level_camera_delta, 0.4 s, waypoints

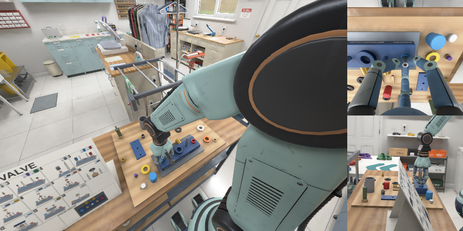R -53 545 267, 0 100 0, -100 0 -5, 8, tips 0 -11 146, 11 6 146, -10 6 146. Base. Camera 634, 0 69 72, 100 0 0

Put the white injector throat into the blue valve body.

R500506500500500500492t500513493i483491489m516490490 B500500500
